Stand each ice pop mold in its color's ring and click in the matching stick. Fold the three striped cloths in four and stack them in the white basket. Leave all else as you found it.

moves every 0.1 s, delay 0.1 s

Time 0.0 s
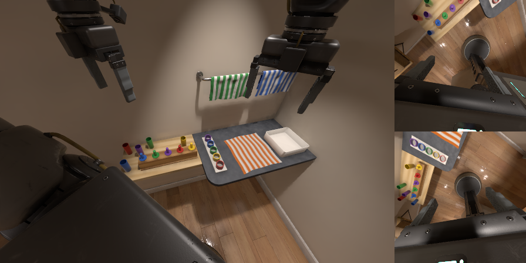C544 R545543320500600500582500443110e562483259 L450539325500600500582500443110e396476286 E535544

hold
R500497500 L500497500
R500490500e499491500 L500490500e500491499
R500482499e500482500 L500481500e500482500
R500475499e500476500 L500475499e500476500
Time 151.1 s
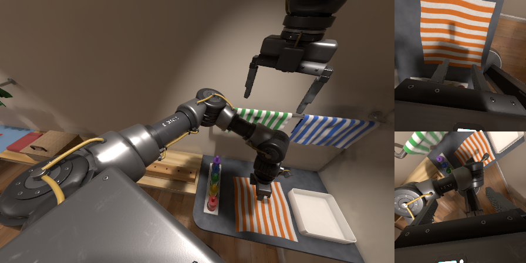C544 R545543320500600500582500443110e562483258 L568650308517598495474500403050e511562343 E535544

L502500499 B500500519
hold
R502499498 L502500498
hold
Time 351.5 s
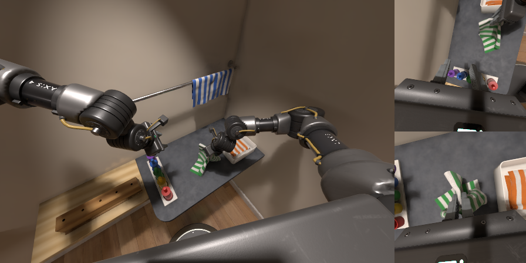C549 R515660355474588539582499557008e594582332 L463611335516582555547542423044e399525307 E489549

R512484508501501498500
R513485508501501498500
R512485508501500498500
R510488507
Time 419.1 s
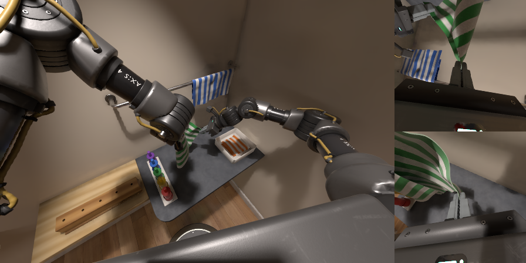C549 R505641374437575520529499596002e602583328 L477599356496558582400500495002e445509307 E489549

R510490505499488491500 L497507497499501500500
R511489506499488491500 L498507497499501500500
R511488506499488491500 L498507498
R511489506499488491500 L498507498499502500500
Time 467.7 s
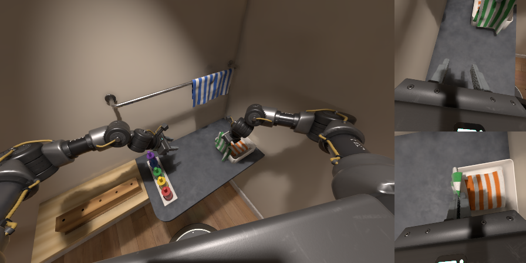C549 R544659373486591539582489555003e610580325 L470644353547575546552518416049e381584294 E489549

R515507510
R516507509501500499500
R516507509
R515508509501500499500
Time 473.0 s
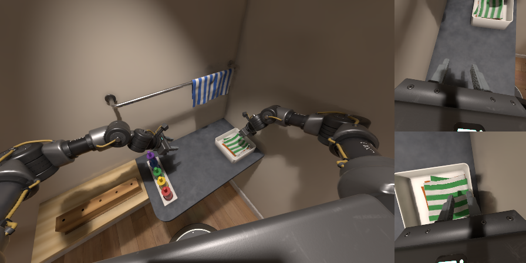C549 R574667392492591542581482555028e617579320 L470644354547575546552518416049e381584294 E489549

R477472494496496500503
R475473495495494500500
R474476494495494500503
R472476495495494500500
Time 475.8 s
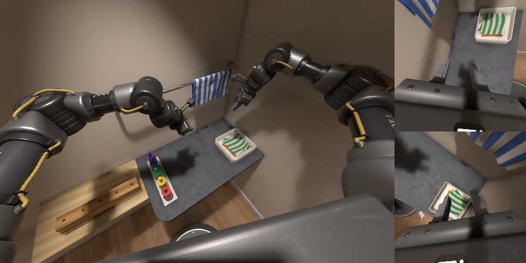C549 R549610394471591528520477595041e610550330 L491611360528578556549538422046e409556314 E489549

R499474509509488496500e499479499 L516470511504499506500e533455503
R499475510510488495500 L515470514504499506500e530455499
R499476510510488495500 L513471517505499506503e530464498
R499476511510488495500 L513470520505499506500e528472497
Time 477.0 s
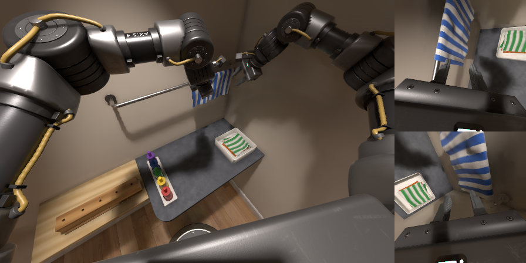C549 R548580406469582549466443575041e609533328 L506577382508570571541563434043e443522313 E489549

R491484526511493500500 L501491533505500503500
R488489533510497503500 L498494535505500503500
R488495532508500504500 L497498530505500502496
R490497525506501504500 L498499522504500501500
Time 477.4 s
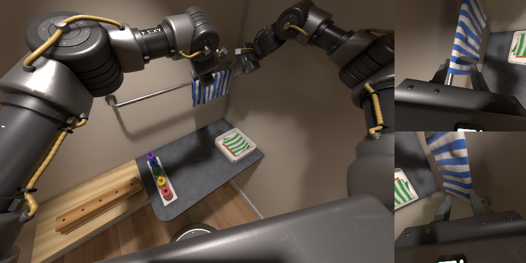C549 R544574417464574557461433563041e606532329 L507573395504565576538569438046e451522312 E489549

R494498513 L499500511
R498498504
hold
hold
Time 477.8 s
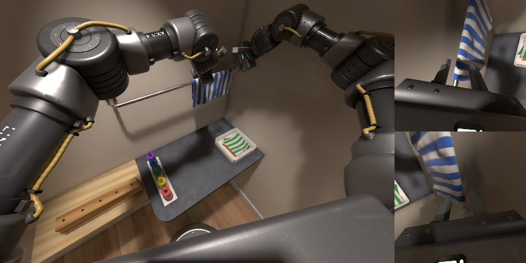C549 R543574422463571560463430561041e603534331 L507573399504564577538570440042e453524311 E489549

hold
hold
hold
hold
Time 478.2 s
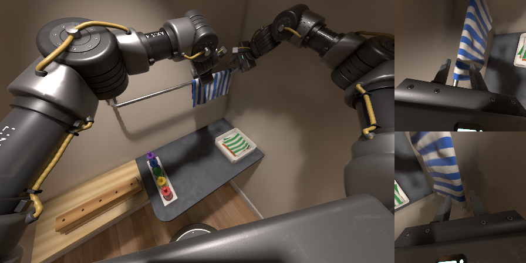C549 R543574422463571560463429561041e603534331 L507573399504563577538571440042e453524312 E489549

hold
hold
hold
R498502502 L498503502
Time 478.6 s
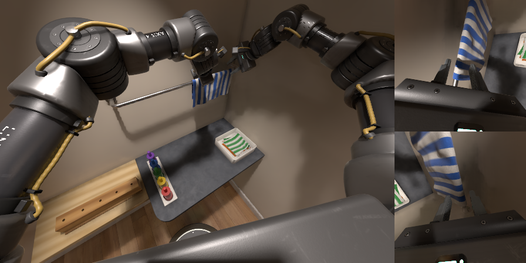C549 R543574422463571560463429561041e603534331 L506573399504563577538571440042e453524312 E489549

R497505504 L497506505500500501503
R495509507 L495509507
R494510509501499500503 L494511509
R494512510 L493512509
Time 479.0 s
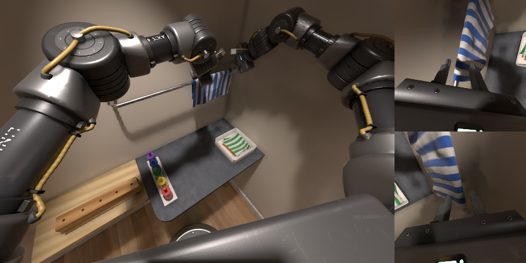C549 R541576424463571560463429560041e602535332 L505576401504563577537571440046e453525312 E489549

R493511510501500500497 L493512510500500500492
R493511510 L493511510
R494510509500500500492 L494512510500500500491e502506501
R495508507 L495509507
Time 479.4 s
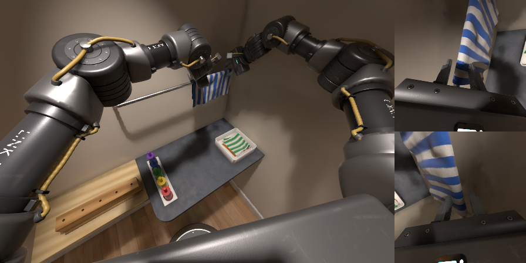C549 R539581428462570560463429560036e598537334 L503581405504564577537571440036e453529313 E489549

R496505505500500500494 L497505505500500500494
R498503503 L498502503
R499499502500500499496 L498500502500500500495
R499498501 L499498501
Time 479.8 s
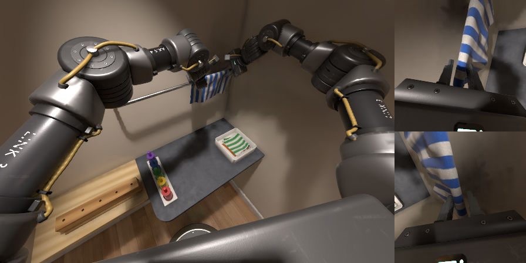C549 R537583430462570560463429560026e595539336 L501583407503564577537571440025e453530313 E489549

R498497501500500500500 L499498501
hold
hold
hold
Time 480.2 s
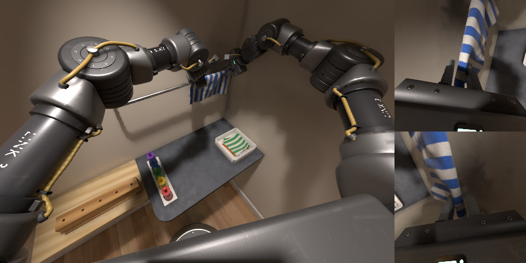C549 R537583430463571560462430560027e594538336 L501582408503564577537571440026e453530313 E489549

L498499500
hold
hold
hold
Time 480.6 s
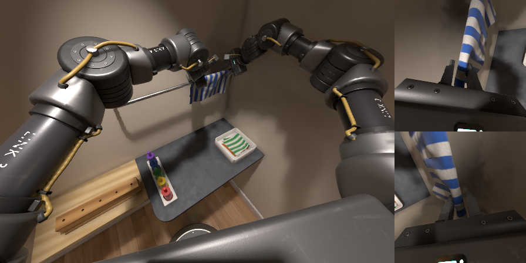C549 R537583430463571560462430560027e594538336 L501582408504564577537571440026e453530313 E489549

hold
hold
hold
hold
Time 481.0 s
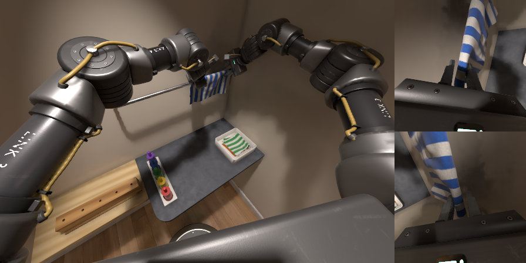C549 R537583430463571560462430560027e594538336 L501582408504564577537571440026e453530313 E489549

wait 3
R499497500 L499498499
R499496499 L500497498
R500495499 L500496497
R500495499 L501495497
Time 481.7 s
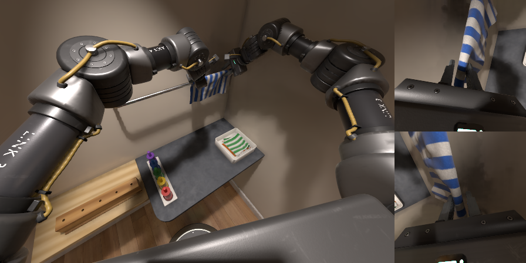C549 R537582430463571560462430560027e594538336 L501582407503564577537571440026e453530313 E489549

R499495499
hold
hold
hold
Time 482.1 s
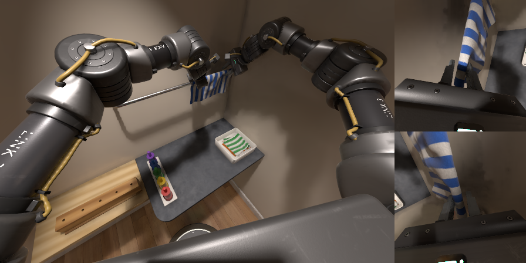C549 R538582430463571560462430560027e595538336 L502581407503564577537571440026e453529313 E489549

hold
hold
hold
hold
hold
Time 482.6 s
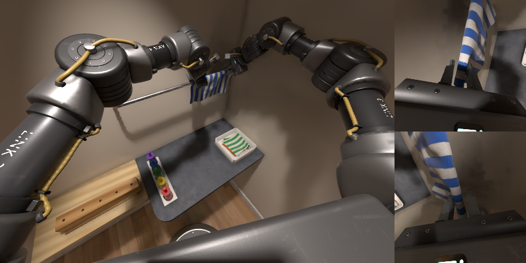C549 R538582430463571560462430560027e595538336 L502581407504564577537571440026e453529313 E489549

hold
R499498500501500500493 L499500500500500500494
R499499499501500500487 L499501499500500500488
R500500498 L499501499
R499498499 L499500500
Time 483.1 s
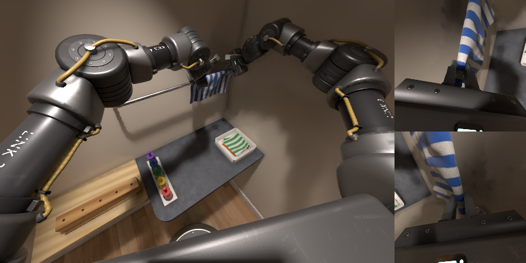C549 R538582429463571560462430560018e595538336 L502582406504564577537570439018e453530313 E489549

R499499499
hold
hold
hold
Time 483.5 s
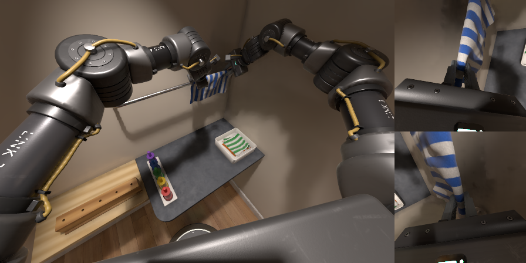C549 R538582429463571560462429560018e596538335 L502582406504564577537570440018e453530313 E489549

hold
R499498499e502496498 L499499499
R500497498 L500498498
R500496497 L500497497
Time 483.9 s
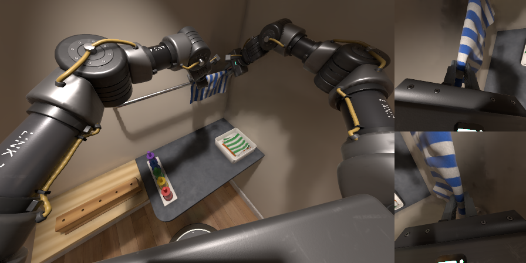C549 R538582429463571560462429560018e596538335 L502582406504564577537571440018e453529313 E489549

R501495496 L501496496
R502494495 L501495495
R502493494 L502494495
R502492494 L502493494
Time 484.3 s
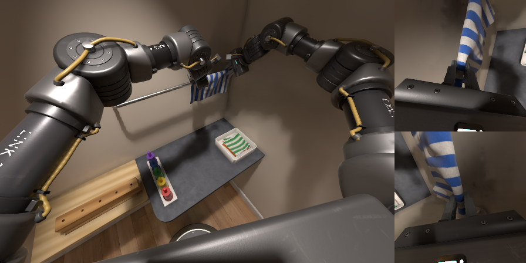C549 R539582428463571560462430560018e597537333 L503581405503564577537570439018e453529312 E489549

R502492494 L502493494
R501493495 L502493494
R501492495 L501494495
hold
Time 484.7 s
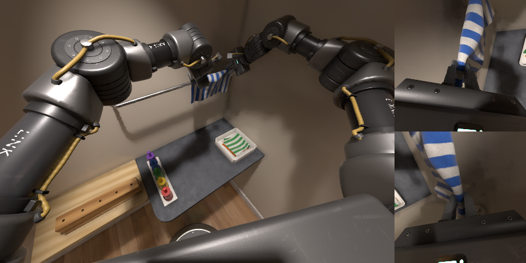C549 R539581427463571560462430560018e598536333 L503580404504564577537570439018e453528312 E489549

hold
R499498499
R499504501
hold
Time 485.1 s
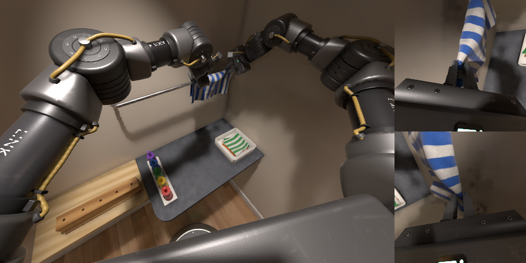C549 R539579427463570560462429560014e599536334 L504579404504564577537571440014e453527313 E489549

R500500501 L499500501
L499500501
hold
hold
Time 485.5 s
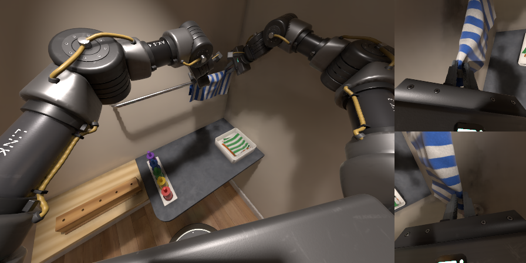C549 R539579427463571560462429560014e599536334 L504579404504564577537571440015e453527313 E489549

hold
hold
hold
hold
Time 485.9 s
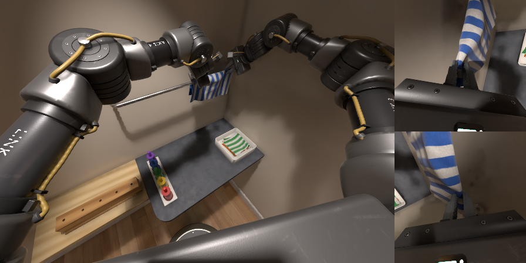C549 R540579427463571560462429560014e599536334 L504579404504564577537570439015e453527313 E489549

hold
hold
hold
hold
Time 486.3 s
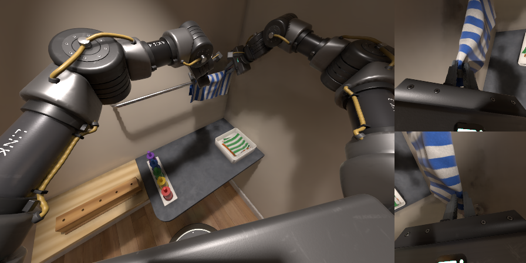C549 R540579427463571560462429560014e599536334 L504579404504564577537570439015e453527313 E489549

hold
hold
hold
hold
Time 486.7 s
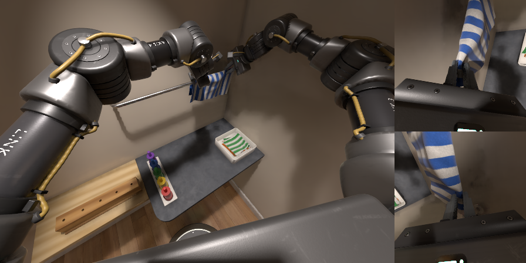C549 R540579427463571560462429560014e599536334 L504579404504564577537570439015e453527313 E489549

hold
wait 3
L499500500500500500493
L499500500500500500493
L499500501500500500494
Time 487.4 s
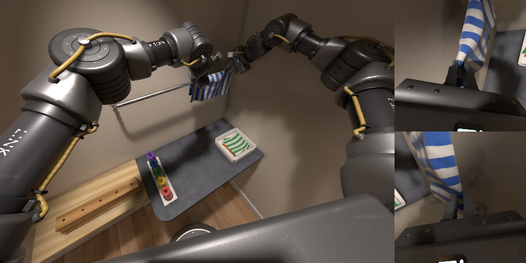C549 R540579427463571560462429560014e599536334 L504579403504564577537570439013e453527313 E489549

hold
L498503502500500500495
L498503502
hold
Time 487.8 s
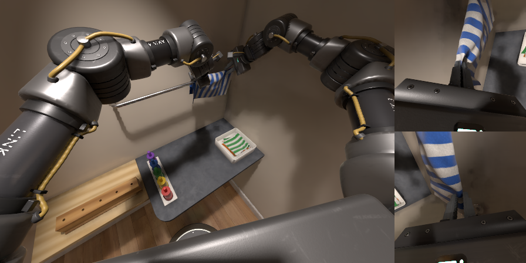C549 R539579427463571560462429560014e599536334 L504578403504564577537571440002e453527313 E489549

hold
hold
hold
hold
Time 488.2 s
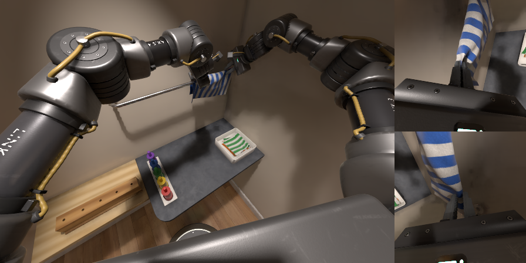C549 R539579427463571560462429560014e599536334 L504578403504564577537571440002e453527313 E489549

hold
hold
hold
hold
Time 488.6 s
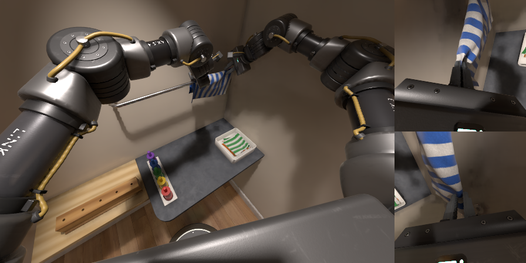C549 R539579427463571560462429560014e599536334 L504578403504563577537571440002e453527313 E489549

hold
hold
hold
hold
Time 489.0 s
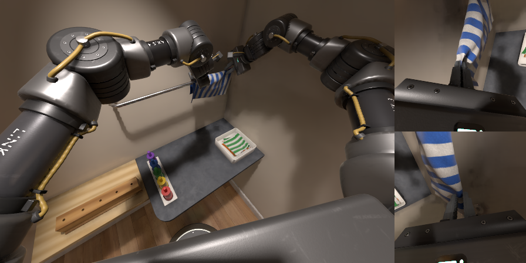C549 R540579427463571560462429560014e599536334 L504578403504563577537571440002e453527313 E489549

hold
hold
hold
hold
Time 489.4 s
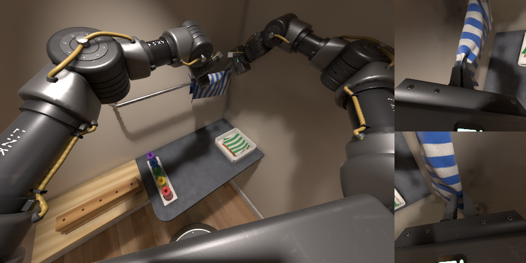C549 R540579427463571560462429560014e599536334 L504578403504564577537571440002e453527313 E489549

R499501501500500500512
hold
hold
hold
